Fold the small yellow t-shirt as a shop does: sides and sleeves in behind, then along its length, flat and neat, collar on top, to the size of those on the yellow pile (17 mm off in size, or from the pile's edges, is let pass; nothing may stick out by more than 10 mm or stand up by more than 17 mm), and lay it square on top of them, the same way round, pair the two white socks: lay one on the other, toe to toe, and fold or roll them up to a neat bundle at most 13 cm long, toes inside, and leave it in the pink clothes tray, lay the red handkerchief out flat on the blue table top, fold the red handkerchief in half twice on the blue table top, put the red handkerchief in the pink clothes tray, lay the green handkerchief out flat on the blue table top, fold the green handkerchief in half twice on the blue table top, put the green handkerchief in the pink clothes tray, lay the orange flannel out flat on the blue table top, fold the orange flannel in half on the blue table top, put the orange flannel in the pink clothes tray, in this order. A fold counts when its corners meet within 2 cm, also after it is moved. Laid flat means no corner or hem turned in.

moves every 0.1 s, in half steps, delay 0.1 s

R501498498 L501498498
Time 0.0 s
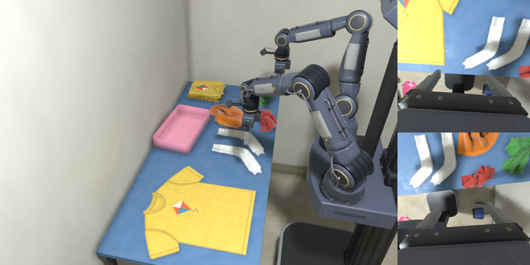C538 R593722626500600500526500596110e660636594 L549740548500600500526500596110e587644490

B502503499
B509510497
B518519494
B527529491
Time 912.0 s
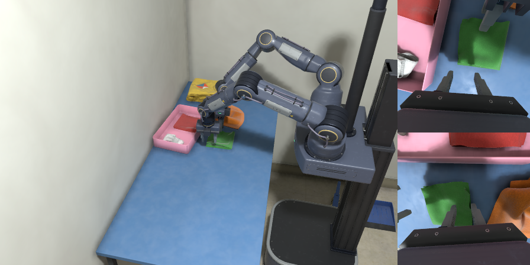C538 R523788625495598481522519596035e581677654 L507782593503598519598500482050e545673538

R505482504506478500500e500498500
R505482504508476501504e501494498
R506484502509476499500e497496495
R504484499507480498500
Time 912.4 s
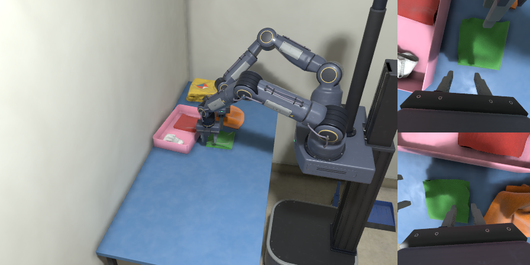C538 R524784626498599486505514599035e582675653 L507782593503598519598500482050e545673538

R504488501504486499500
R504492501504488501500
hold
hold
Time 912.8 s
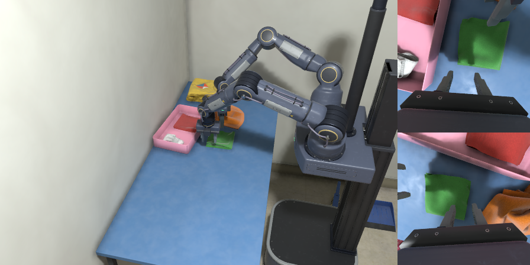C538 R525782626500599489495511599039e582674653 L507782593503598519598500482050e545673538

hold
R499498497502498501500
R495498496502494501494
R492500493503490499500
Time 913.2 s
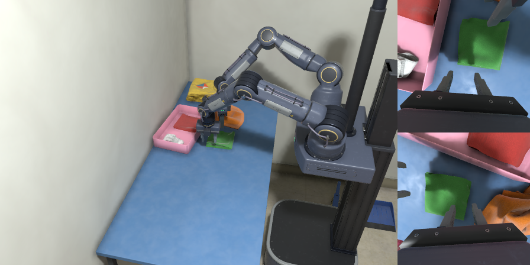C538 R524782626500600490493510599039e581674652 L507782593503598519598500482050e545673538

R489502490504488499489
R487504489504484501500
R486506491504482501494
R488506492504482501500
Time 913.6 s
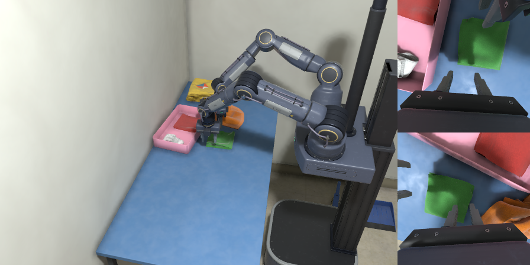C538 R521784624501600493482507598023e579676650 L507782593503598519598500482050e545673538

R488506492506484502495
R490506492506484502500
R491508495504482501495
R492510497504482501500
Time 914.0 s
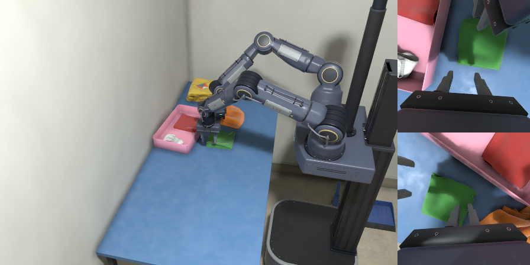C538 R518786623501600496468504595013e577679647 L507782593503598519598500482050e545673538

R492508497504484501496
R494508498506484502500
R496510499504482501500
R498510499501484503500
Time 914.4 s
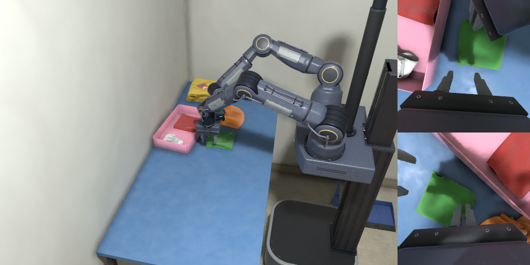C538 R517788622500600499457501591008e575681645 L507782593503598519598500482050e545673538

R497512501501488503500
R499514502502488501500
R499516502500488500492
R499514502500488500500
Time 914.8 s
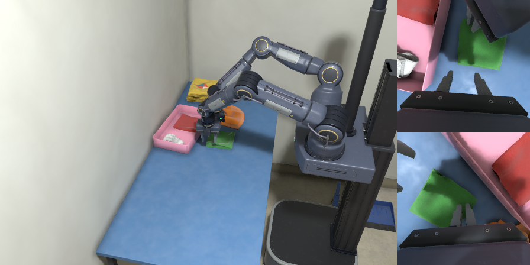C538 R516791623500600500449500586008e574684645 L507782593503598519598500482050e545673538

R499512504500488500500
R498510506500490500500
R497508508
R494504511
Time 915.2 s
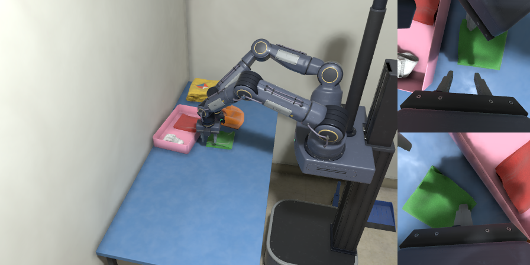C538 R515794624500600500443500582000e574686646 L507782593503598519598500482050e545673538

R494502513
R494502513
R495502509
R496500507
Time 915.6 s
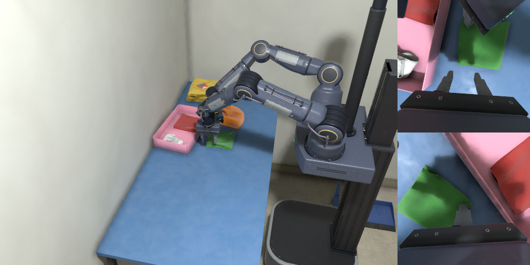C538 R514794627500600500444500583000e574688646 L507782593503598519598500482050e545673538

R497500503
hold
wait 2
R502500501
R502502501
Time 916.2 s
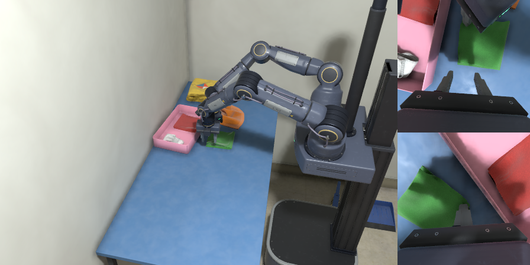C538 R513795627500600500444500583000e574689646 L507782593503598519598500482050e545673538

R502504501
R503504499
R503506499
R503506499
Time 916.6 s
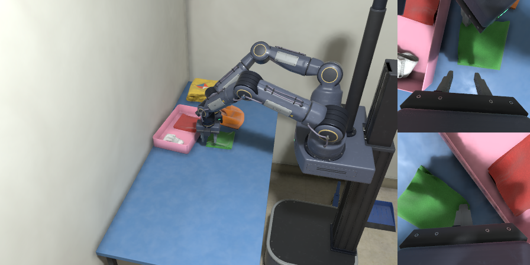C538 R513795628500600500444500583000e574689646 L507782593503598519598500482050e545673538

hold
R503506499
hold
R503508499
hold
R503506499
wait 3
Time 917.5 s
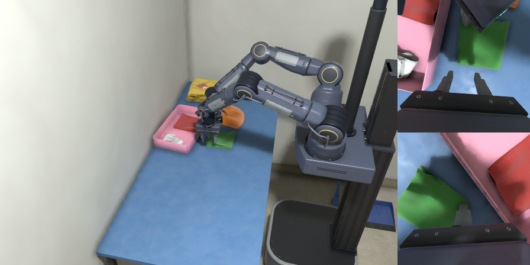C538 R513796628500600500444500583000e574690646 L507782593503598519598500482050e545673538

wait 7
R503502499 L506496500
R503498499500500500510 L513496500498500499497
R503490499500500500506 L519494500497502501500
R503482499502500501507 L525494500496502501500
R503476499 L530492499496500501500
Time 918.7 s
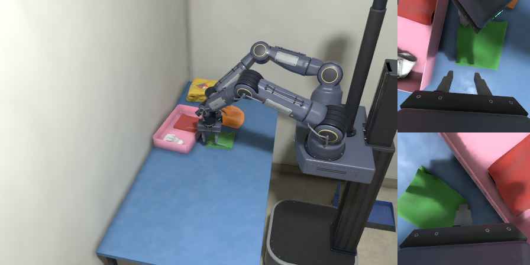C538 R513794628500600500444500583000e574688646 L510781593503598517598500481049e547670539

R503476499500498500513 L532494500495500503494
R504478499499490502500 L531496502495502503500
R506478500499484504512 L531498502496502501500
R513480500497478503500 L529498501496500501500
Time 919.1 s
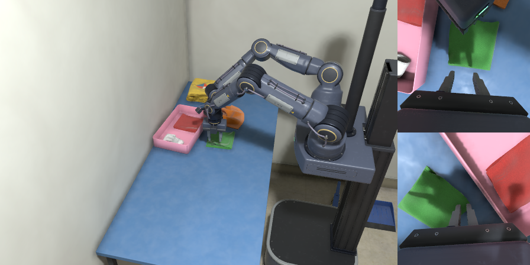C538 R513790628499600500440499580020e575684647 L516781593502599514598501481043e550666542

R519480500497474503509 L529500501495500503496
R523482501497474503500 L528500503
R525482502497476503505 L529500501496502501500
R521486501497482503500 L521498501
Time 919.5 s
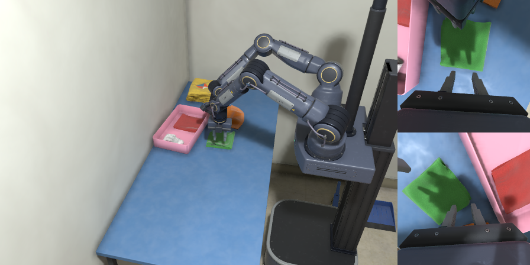C538 R518786628497600497425500566039e579680652 L523781594501599511598501480039e552664545

R516490501497488501500 L515498501497500501500
L509498499
R504498499500498500500
hold
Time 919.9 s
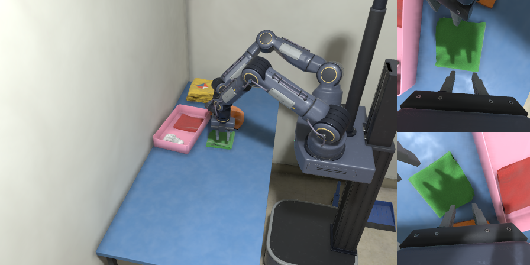C538 R520784628496600495422500562039e581679654 L525781594500600510598501480039e554663546

hold
R509498497500498500500 L502500501
R520498492500492500500 L506500502500502500500
R532498487499486502500 L510500501
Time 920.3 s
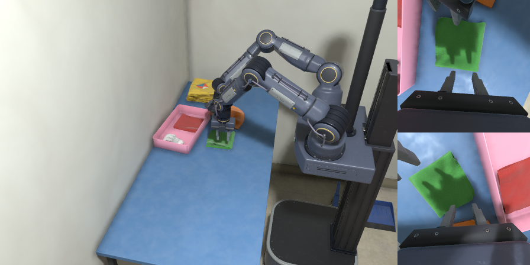C538 R521784628496600495421500561039e581677654 L525781594501600510598501480039e554663547

R541498486499482502500 L515500501
R543498485499480502500 L515500501499502502500
R544500483500480500500 L514502503
R539498486500478500500e511492510 L515504501499502502500
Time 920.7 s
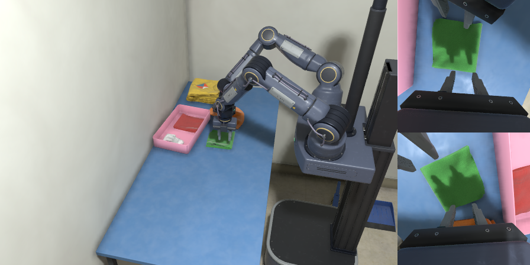C538 R529784625496600494413499549039e584673656 L527781595500600509598502479039e555662548

R537498485499478502500e511496512 L517506499498502499500
R532498487499478502500 L517506499498502499500
R527498488499478502500 L515508499499502502500
R525500489500478500500 L516510497499502502500
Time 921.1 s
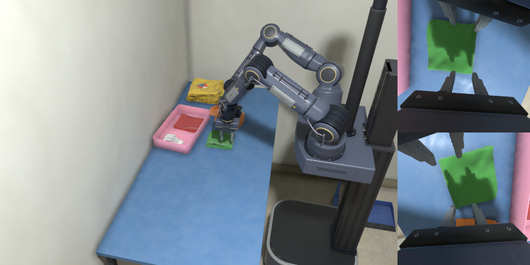C538 R536784623496600493406498535039e587672658 L530783595500600508597502477039e556662550

R520502490500480500500 L518512498
R513512492500486500500 L516518497
R511520493500492500500 L514522496500496500500
R508522496 L511520498
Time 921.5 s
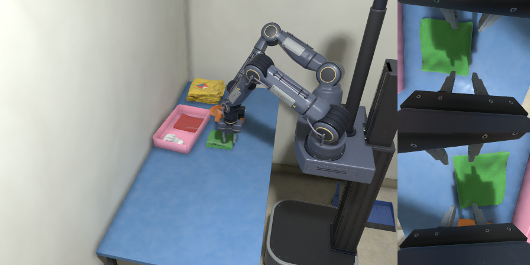C538 R540787621497600493403498522039e586673659 L534787595500600508597502478039e556664552

R507516498500498500500 L509516497
R503508497
R503502497 L503502499500498500500
hold
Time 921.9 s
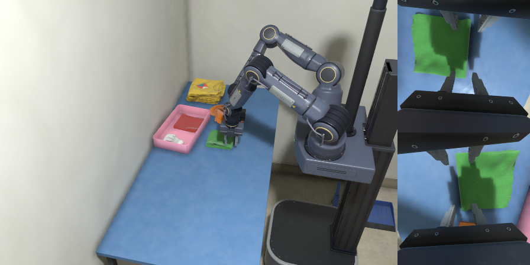C538 R540789620497600492402498521039e586674658 L535789594500600508598502479039e556665553

hold
R500502500 L501500498
R501504498 L501504498
R501506498 L501508498
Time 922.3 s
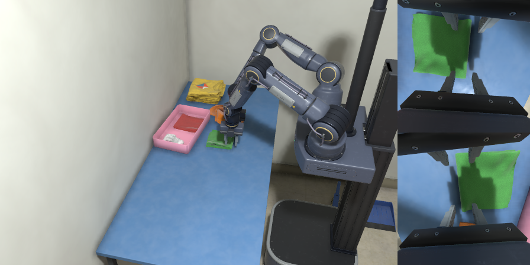C538 R540790621497600492402498521039e585675658 L535790595500600508598502479039e556665553

R501508498 L501510498
R499512497 L501510498
R499512497 L501512498
R499512497 L501512498
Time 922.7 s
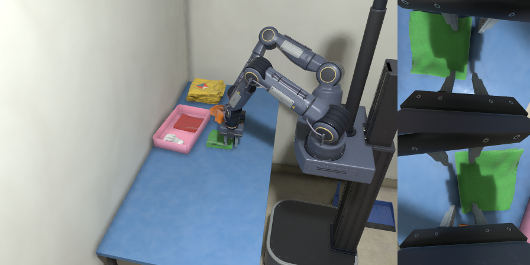C538 R540793620497600492402498521039e584677658 L535793595500600508598502479039e556667554

R501510498 L501510498
R501508498 L500508500
R501504498 L500506500
L501502498
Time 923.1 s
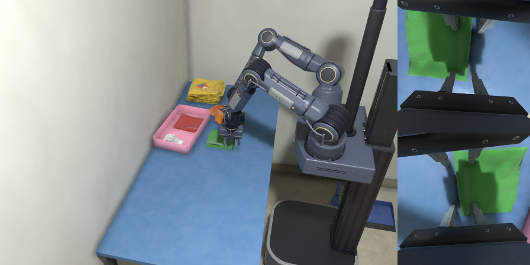C538 R540795620497600492402498521039e583678658 L534795595500600508598502479039e555669555

hold
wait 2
R503500499 L503500499
R503502499 L503502499
R501502498 L503504499
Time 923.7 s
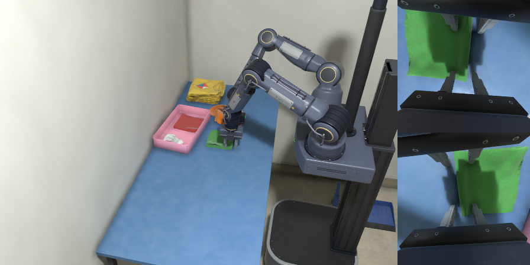C538 R540795620497600492402498521039e583678657 L534795595500600508598502479039e555669555

R501502498 L500506500
R501502496 L500506500
R501502498 L501506498
R501502498
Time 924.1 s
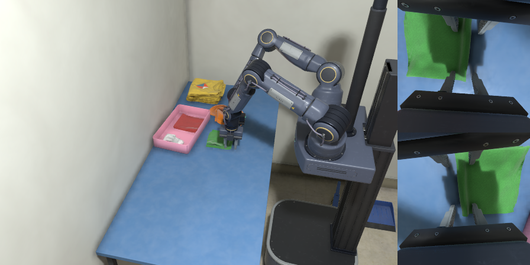C538 R540795620496600492402498521039e583679657 L534796595499600508598502479039e555670555

R503504499
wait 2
R501502498500500500500
hold
R503504499 L503504497
hold
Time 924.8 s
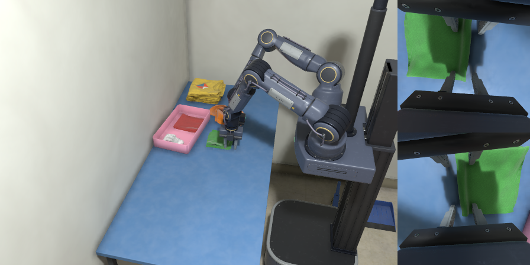C538 R540795620496600493402497521039e583679657 L534796595499600508598503479039e555670555

hold
R503502499501500498497 L503504499500500500496
R501502498 L501504498
R500504500500500500494 L501506498501500498494
R498504499 L499504497
R500504500500500500496 L499504497
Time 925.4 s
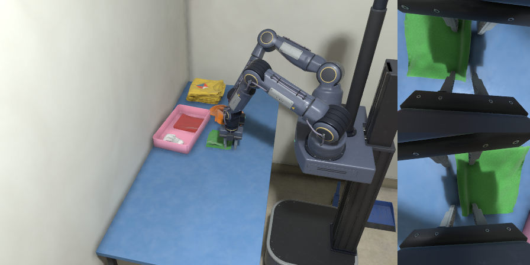C538 R539795620495600493402497521033e583679657 L534795595499600508598503479034e555670555

R500502500 L501506498500500500497
R501502498501500498497 L501506498500500500494
R500504500 L501504498
R500504500498500499497 L501504498499500497497
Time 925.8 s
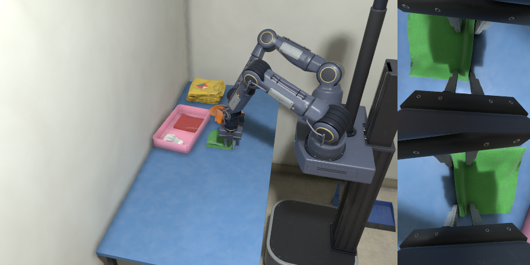C538 R539795620496600493402497521027e583679657 L533795595498600508598503479027e555670555

R498504499 L498506499
R500502500500500500497 L499506497500500500497
R498504499 L499506497
R500504500500500500497 L501504498500500500497
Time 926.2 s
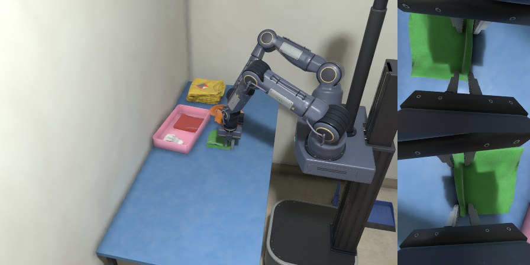C538 R538795620495600493402497521021e583679657 L533795595498600508598503479021e555670555

R500502500 L499504497
R500504500501500498497 L501506498501500498497
R498504499 L498506499
R500504500500500500497 L501506498500500500497
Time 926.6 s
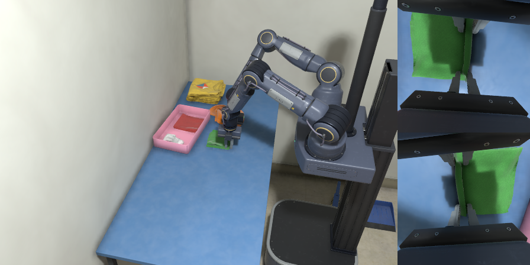C538 R537795620496600493402497521016e582679657 L532795595499600508598503479015e554671554

R498504499 L499506497
R498504499500500500496 L499504497500500500496
R498502499 L498506499
R498504499500500500494 L498506499500500500494
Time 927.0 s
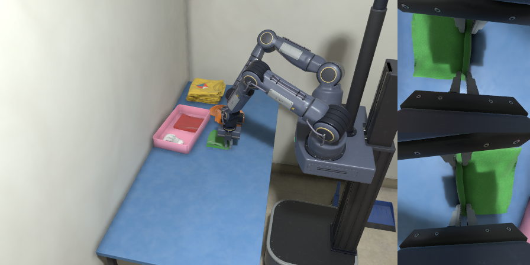C538 R537795620496600493402497521012e582679657 L531795595498600508598503479012e554671554

R497504501500502500494 L498506499500500500494
R497504501 L498504499500500500495
R499504502500500500500 L499504497500500500495
L499506497500502500495
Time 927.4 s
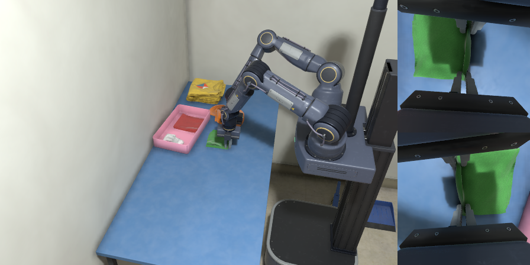C538 R536795621495600493402497522008e582679657 L531795596498600508598503480009e554671555

hold
hold
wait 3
R500498500 L501498496501500498500
R499490502501500498500 L501490496
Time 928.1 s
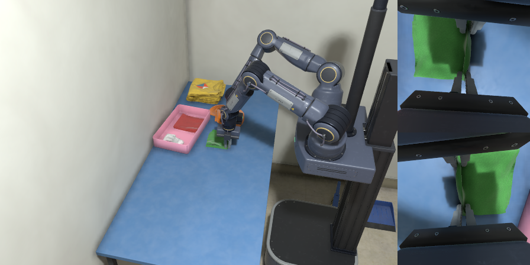C538 R536795621495600493402497521008e582679657 L531795596498600508598503479008e554671554

R497480501 L497478497499498497500
R495470503499500497500 L495470496
R491462501 L489460501501500498500
R488458504 L489458501
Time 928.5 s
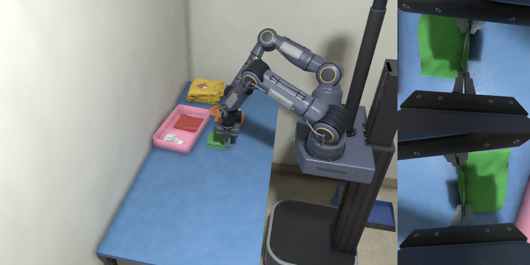C538 R535790621497600492402498521007e584676657 L529790596500600508598502479003e554667551

R487458502 L485458501
R482456502 L482458502
R480460504 L480460502
R478462503 L478464503
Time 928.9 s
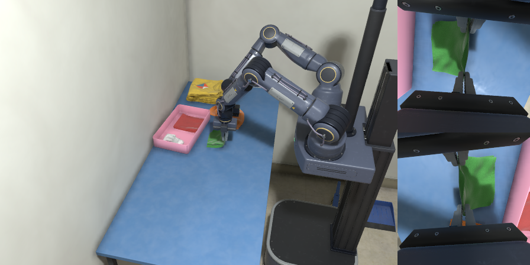C538 R531781622497600492402498521007e586673657 L526781596500600508598501479003e554663548

R477464505 L475464504
R475464504 L475464504
R473464506 L473464504
R471466505 L472466503
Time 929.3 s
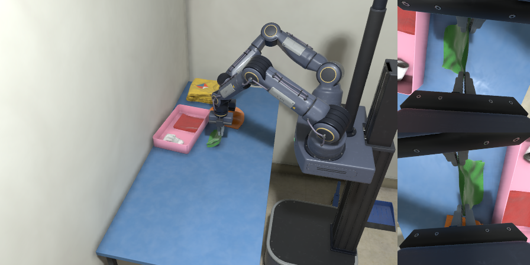C538 R526774623497600492402498521007e586671657 L520774598500600508598501479003e554661546

R473466506 L473466504
R475466504 L473466504
R477464505502504501500 L473464504500504500500
R480464504502506501500 L473464504500506500500
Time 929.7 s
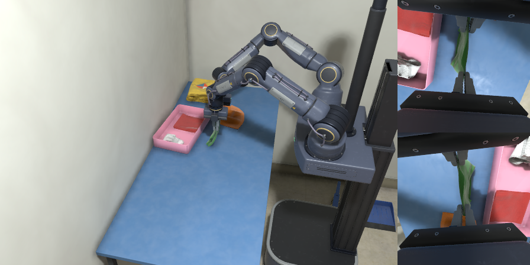C538 R520767624497600492402498522007e585670655 L514767599500600508598501479003e554661545

R487462502500508500500e501496498 L478462501500508500500
R494458500500506500500 L487460502500508500500
R498458499500506500500 L491458501499506502500
R501456498500506500500 L494456500499506502500
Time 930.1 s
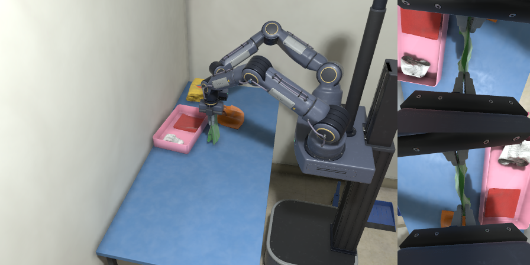C538 R517758625496600493404499526007e586667655 L510759600501600508596501474003e554660543

R503458499500506500500 L496458499500506500500
R503460499500506500500 L498462499500506500500
R503468499 L498468499500504500500
R503478499500502500500 L501476498
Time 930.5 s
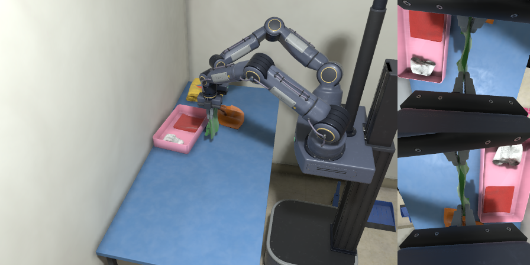C538 R517750625496600493405499531007e588662654 L509750600501600508595502470003e555657542

R501488498
L503496499
hold
hold
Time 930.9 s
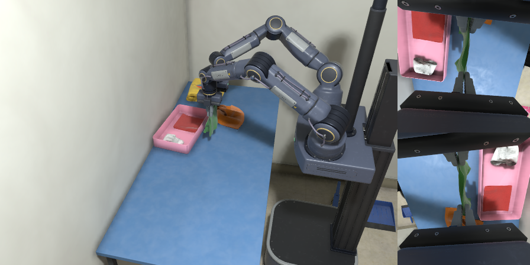C538 R517748625496600493405499531007e589662654 L509748600501600508595501469003e555656542

hold
hold
hold
hold
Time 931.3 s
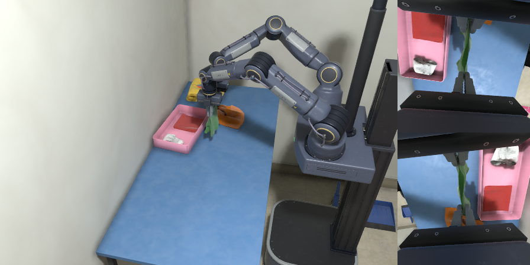C538 R517748625496600493405499531007e589662654 L509748600501600508595501469003e555656542

hold
hold
hold
hold
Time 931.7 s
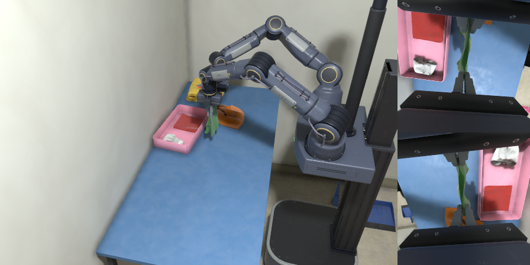C538 R517748625496600493405499531007e589662654 L509748600501600508595501469003e555656542

hold
hold
hold
hold
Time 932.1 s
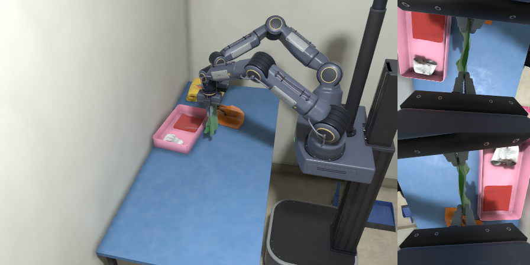C538 R517748625496600493405499531007e589662654 L509748600501600508595501469003e555656542

hold
hold
hold
hold
